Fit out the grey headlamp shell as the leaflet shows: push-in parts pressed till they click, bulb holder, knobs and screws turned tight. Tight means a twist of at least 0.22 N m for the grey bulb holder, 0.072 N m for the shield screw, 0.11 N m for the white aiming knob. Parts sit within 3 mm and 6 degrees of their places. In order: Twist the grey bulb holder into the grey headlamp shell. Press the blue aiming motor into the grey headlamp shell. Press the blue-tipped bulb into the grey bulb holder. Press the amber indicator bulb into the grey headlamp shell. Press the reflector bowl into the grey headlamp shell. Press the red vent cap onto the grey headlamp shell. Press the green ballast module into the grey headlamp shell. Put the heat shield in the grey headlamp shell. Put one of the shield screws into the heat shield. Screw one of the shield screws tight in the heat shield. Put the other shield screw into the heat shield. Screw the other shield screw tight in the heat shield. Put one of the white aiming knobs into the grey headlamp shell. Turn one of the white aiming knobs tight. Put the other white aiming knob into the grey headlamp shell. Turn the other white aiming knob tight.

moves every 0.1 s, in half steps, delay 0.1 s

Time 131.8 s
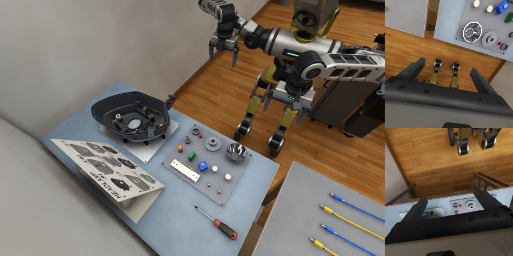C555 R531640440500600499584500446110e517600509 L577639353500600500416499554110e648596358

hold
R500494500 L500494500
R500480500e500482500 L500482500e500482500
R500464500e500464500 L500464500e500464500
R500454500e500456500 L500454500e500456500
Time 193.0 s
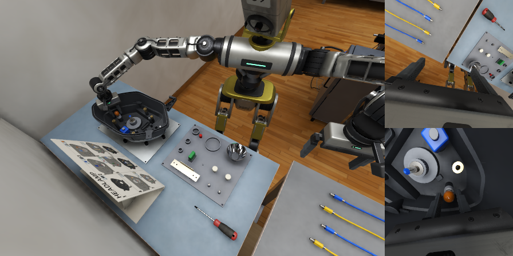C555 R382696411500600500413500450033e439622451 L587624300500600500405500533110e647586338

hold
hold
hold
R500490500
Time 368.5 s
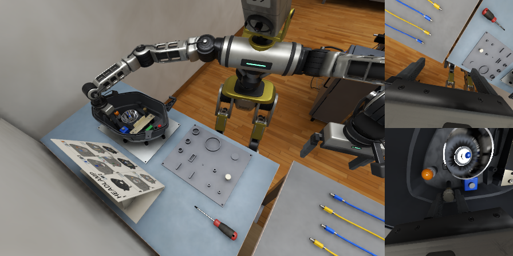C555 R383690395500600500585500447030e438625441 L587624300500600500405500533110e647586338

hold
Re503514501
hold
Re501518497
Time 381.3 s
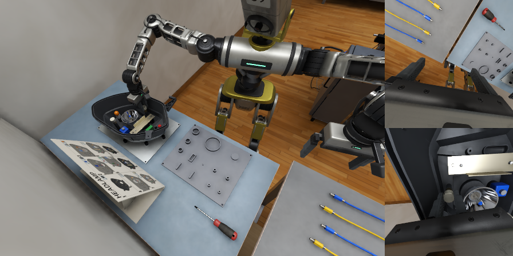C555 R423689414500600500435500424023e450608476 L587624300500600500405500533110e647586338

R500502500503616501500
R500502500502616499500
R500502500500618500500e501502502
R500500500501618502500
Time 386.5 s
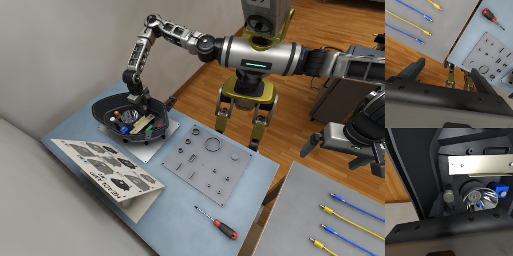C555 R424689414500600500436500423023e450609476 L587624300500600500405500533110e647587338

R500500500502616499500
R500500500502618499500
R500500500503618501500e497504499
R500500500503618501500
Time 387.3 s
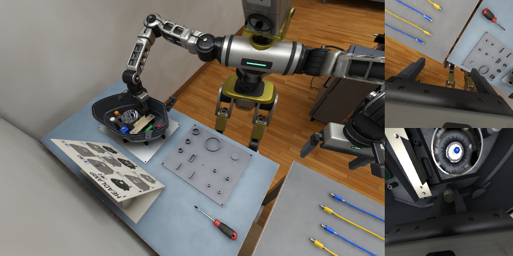C555 R424690414500600500438500578023e450609476 L588624300500600500405500533110e647586338

R500500500501618502500
R498500501502618499500e501500502
R498500501502618499500
R500500500503618501500
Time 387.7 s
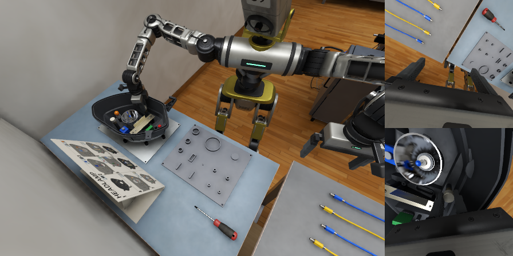C555 R424690414500600499523500597023e450609476 L587624300500600500405500533110e647587338

R500500500503616501500e501500502
R500500500503616501500
R500500500502618499500
R500500500502618499500e497504497
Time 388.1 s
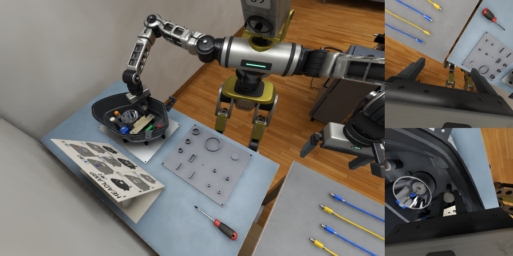C555 R423690414500600499590500544023e450608476 L587624300500600500405500533110e647587338

R500500500502610499500
R500500500502568499500
hold
R500500500500504500500
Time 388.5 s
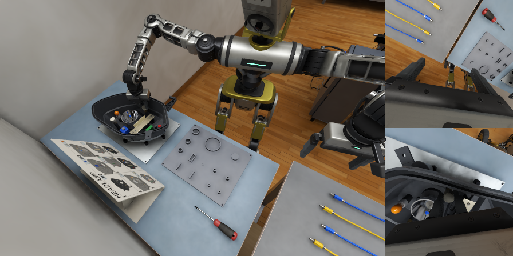C555 R423690414500600500600500493023e450609476 L587624300500600500405500533110e647586338

hold
hold
R500500500500450500510
R500500500500400500507
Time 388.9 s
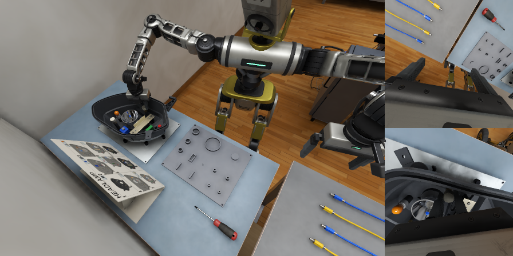C555 R423690414500600500600500507033e450609476 L587624300500600500405500533110e647586338

R500500500500384500500e500504500
R500500500500384500500
R500500500500382500500
R500500500500382500500
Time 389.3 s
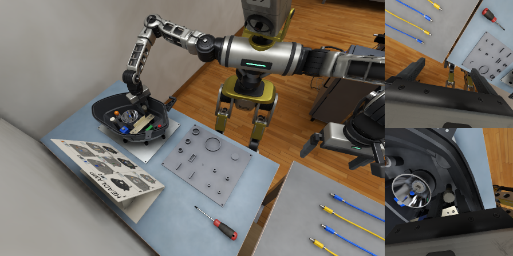C555 R423690414500600500557500582030e450609476 L587624300500600500405500533110e647586338

R500500500500382500500e501504502
R500500500500382500500
R500500500499384498500
R500500500500384500500
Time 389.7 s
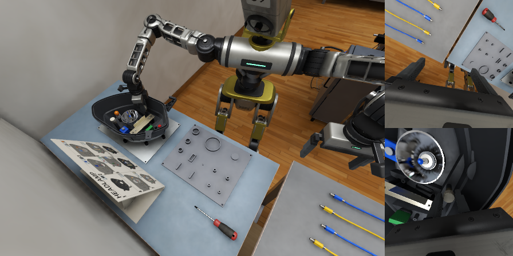C555 R423690414500600500472500596030e450609476 L587624300500600500405500533110e647586338

R500500500500382500500e501502502
R500500500500382500500
R500500500500384500500
R500500500500384500500e501502502
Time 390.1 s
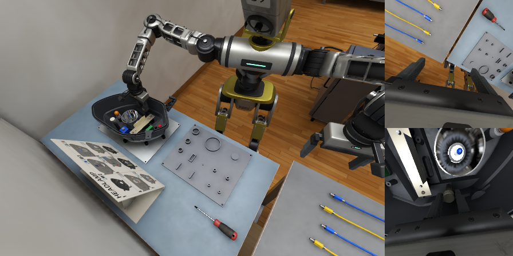C555 R423690414500600500408500539030e450609476 L587624300500600500405500533110e647586338

R500500500499382498500
R500500500499382498500
R500500500500382500500
R500500500500384500500e501502504
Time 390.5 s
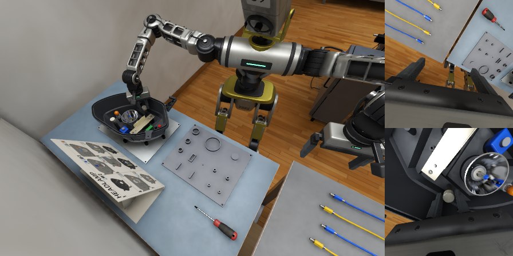C555 R423690414500600500412500452030e450608476 L587624300500600500405500533110e647586338

R500500500500384500500
R500500500500382500500
R500500500500382500500e501502502
R500500500499384498500
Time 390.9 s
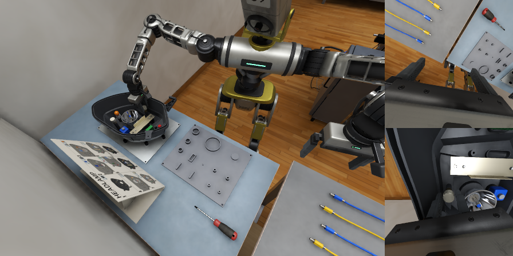C555 R423690414499600500482500402030e450609476 L587624300500600500405500533110e647586338

R500500500499384498500
R500500500500382500500e500502500
R500500500500382500500
R500500500500398500470
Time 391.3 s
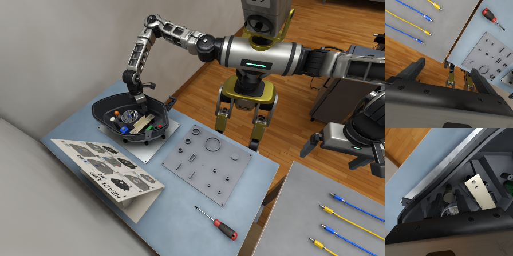C555 R423690414500600500565500424030e450609476 L587624300500600500405500533110e647587338

R500500500500482500500
R500500500500570500500e501502502
R500500500500610500500
R500500500500618500500
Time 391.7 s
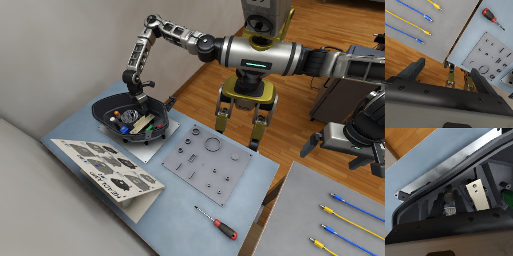C555 R423690414500600500541500409023e450609476 L587624300500600500405500533110e647586338

R500500500500618500500e501502502
R500500500502618499500
R500500500503618501500
R500500500503616501500
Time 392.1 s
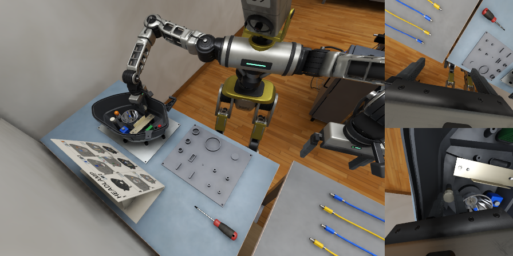C555 R423690414500600500455500411023e450609476 L587624300500600500405500533110e647586338

R500500500502616499500e501502502
R500500500500618500500
R500500500502618499500
R500500500502618499500e497506497
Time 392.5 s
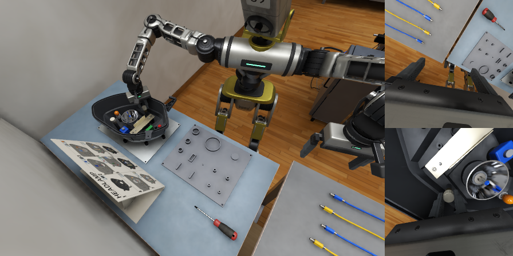C555 R423690414500600500402500479023e450609476 L587624300500600500405500533110e647587338

R500502500503618501500
R500502500501616502500
R500502500500616500500
R500502500502618499500e501502502
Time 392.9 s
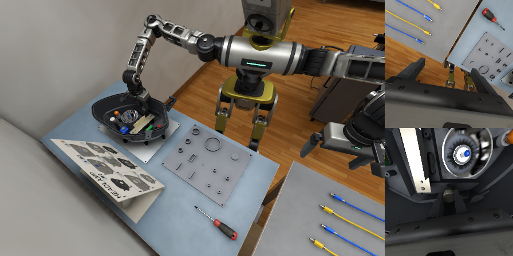C555 R423690414500600500422500563023e450609476 L587624300500600500405500533110e647586338

R500502500502618499500
R500502500502618499500
R500502500503618501500
R500502500503616501500e497504499
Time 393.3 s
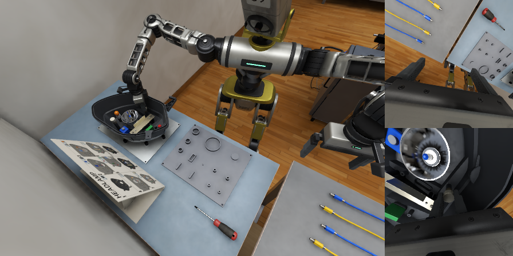C555 R423690414500600499501501600023e450608476 L587624300499600500405500533110e647586338

R500502500502616499500
R500502500502618499500
R500502500502618499500
R500502500502618499500e500504500
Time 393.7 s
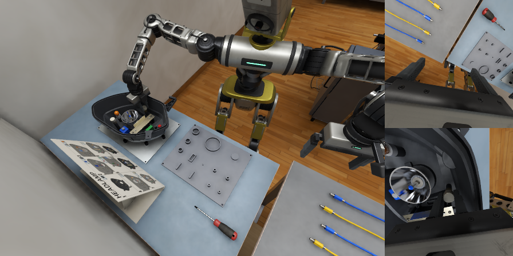C555 R423690414500600499578501562023e450608476 L587624300500600500405500533110e647586338

R500502500502618499500
R500502500502600499510
R500502500502520499507
R500502500502434499500
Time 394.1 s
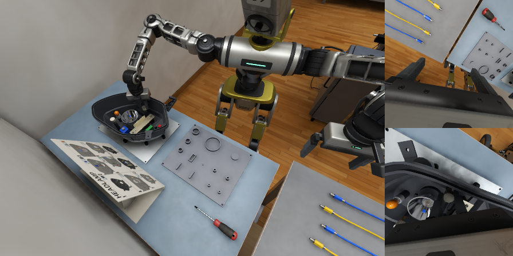C555 R423690414500600500600500509031e450608476 L587624300500600500405500533110e647586338

R500500500500394500500e501506502
R500498500499388498500
R500498500500388500500
R500500500500388500500
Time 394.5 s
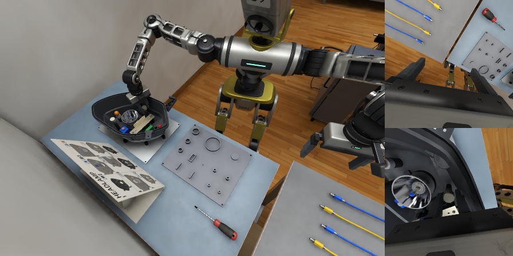C555 R423690414500600500561500579030e450609476 L587624300500600500405500533110e647586338

R500500500500388500500e501502502
R500500500500388500500
R500500500500388500500
R500500500499386498500
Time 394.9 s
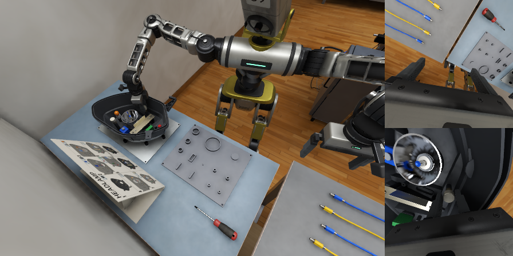C555 R423690414500600500480500598030e450609476 L587624300500600500405500533110e647587338

R500500500499386498500e501502504
R500500500500388500500
R500500500500388500500
R500500500500388500500e501502502
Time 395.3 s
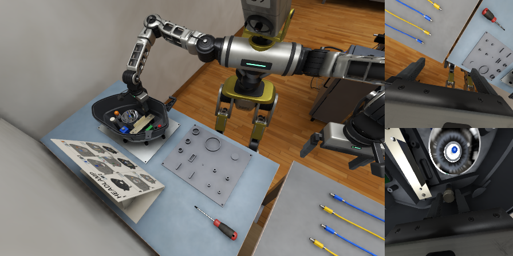C555 R423690414500600500413500549030e450609476 L587624300500600500405500533110e647586338

R500500500499388498500
R500500500499388498500
R500500500500388500500
R500500500500388500500e501502504
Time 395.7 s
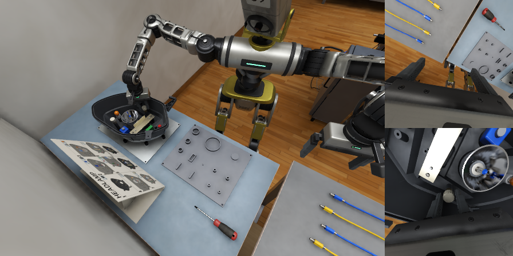C555 R423690414500600500406500466030e450609476 L587624300500600500405500533110e647586338

R500500500499388498500
R500502500499396498500
R500502500500434500500
hold
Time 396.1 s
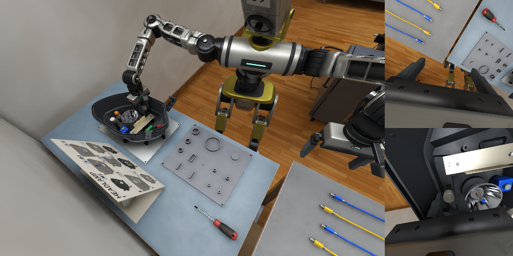C555 R423690414500600500450500413030e450609476 L587624300500600500405500533110e647586338

hold
R500500500500500500500
hold
R500500500500508500487
R500500500500548500500
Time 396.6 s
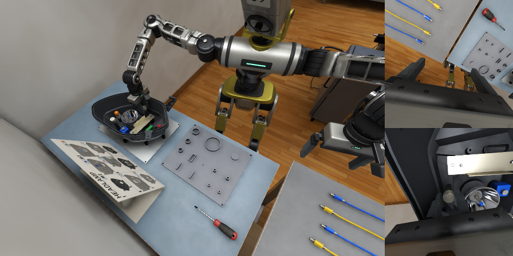C555 R424690414500600500449500414024e450609476 L587624300500600500405500533110e647586338

R500500500500590500500e501504504
R500500500500610500500
R500500500501612502500
R500500500501612502500
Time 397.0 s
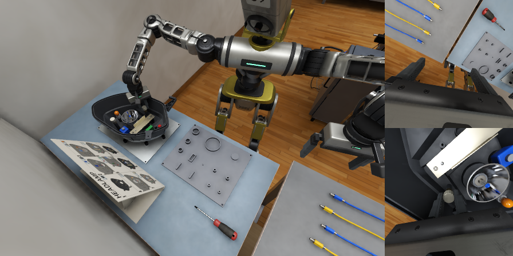C555 R423690414500600500404500472024e450609476 L587624300500600500405500533110e647586338

R500500500500612500500e501502502
R500500500500612500500
R500498500501612502500
R500498500501614502500e501502502
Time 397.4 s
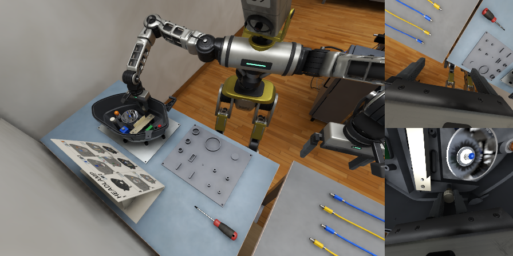C555 R423690414500600500416500554024e450609476 L587624300500600500405500533110e647586338

R500498500501614502500
R500498500503612501500
R500498500503612501500
R500498500501612502500e501504502
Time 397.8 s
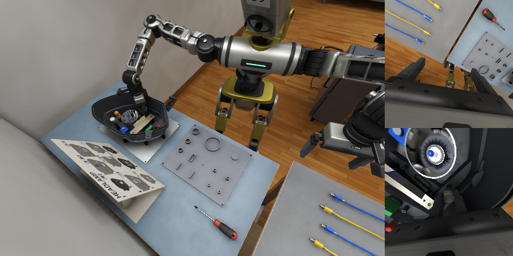C555 R423690414500600500485500599024e450609476 L587624300500600500405500533110e647586338

R500498500500614500500
R500498500500616500500
R500500500503614501500
R501500497502614499500e497506499
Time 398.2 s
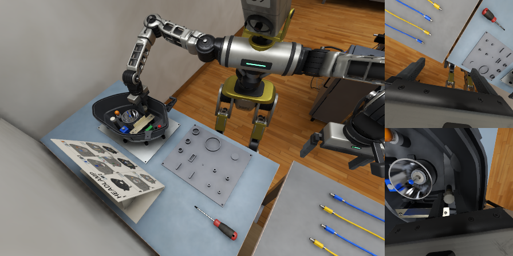C555 R423690414500600500565500576025e450608476 L587624300500600500405500533110e647586338

R501500497500614500500
R497500499501616502500
R499500496501608502500
R499500496500568500500
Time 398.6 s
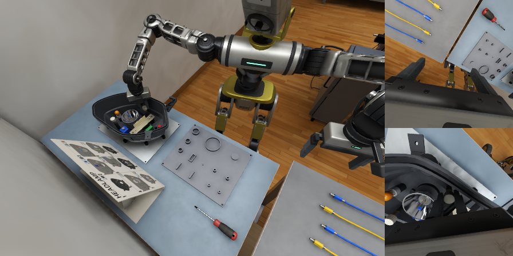C555 R424690414500600500600500503024e450609476 L587624300500600500405500533110e647586338

hold
R497500499
hold
R497500499498502501510
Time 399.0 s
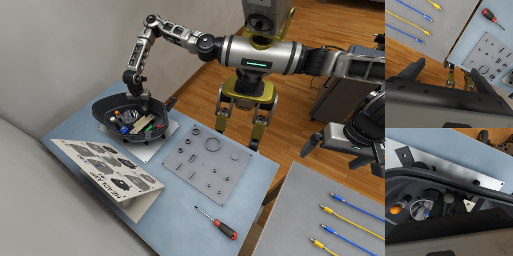C555 R424690414500600500600500494023e450609476 L587624300500600500405500533110e647586338

R497500499498502501506
hold
hold
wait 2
R500490500
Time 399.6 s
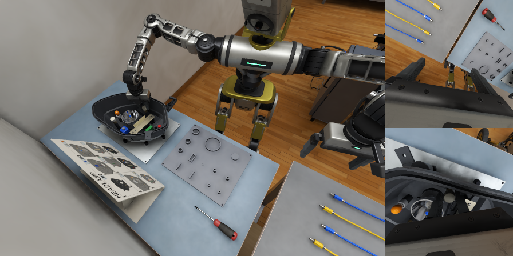C555 R423690414500600499600500493029e450608476 L587624300500600500405500533110e647586338

R500478500
R500458500
R502440499502498499500e510500513
R506418498502482499500e510504515
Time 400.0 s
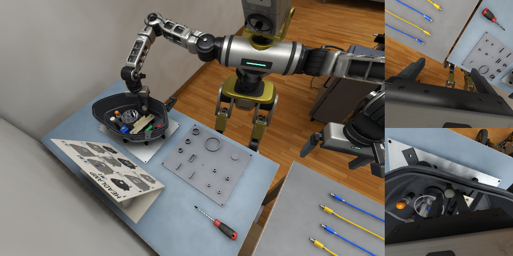C555 R424681414500600500600500493029e452608478 L587624300500600500405500533110e647586338

R511402496500462500500
R517404495500444500500
R523416493500434500540
R530424488499430498540
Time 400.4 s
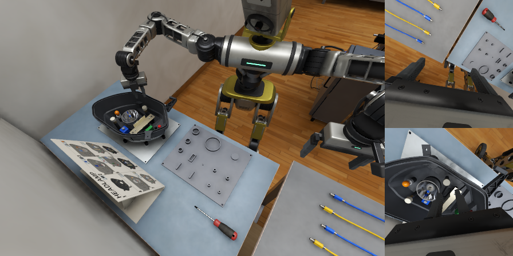C555 R427661413499600500595501531044e454608480 L587624300500600500405500533110e647586338

R542432486501428497536
R559448481502430499500e489514489
R570466476500438500500
R565490478500460500500
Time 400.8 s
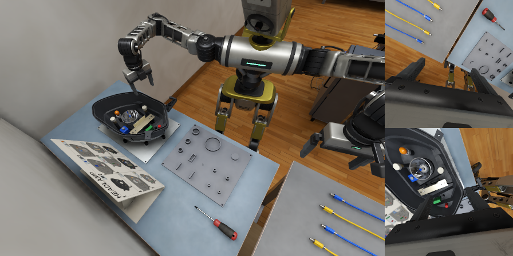C555 R439649409499600500567501574080e452610478 L587624300500600500405500533110e647586338

R553510483499480498500
R532518489
R517518493
hold
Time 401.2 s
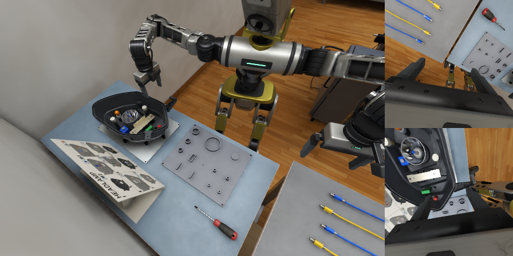C555 R447652406500600500560500580080e451610477 L587624300500600500405500533110e647586338

R502504499
hold
hold
hold
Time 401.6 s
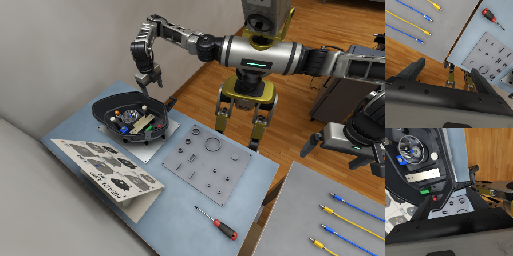C555 R448652406500600499560500580080e451610477 L587624300500600500405500533110e647586338

hold
hold
hold
hold
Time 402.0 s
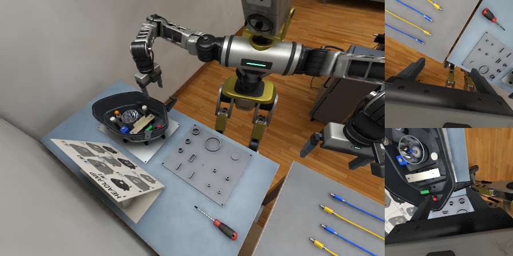C555 R448652406500600499560500580080e451610477 L587624300500600500405500533110e647586338

done
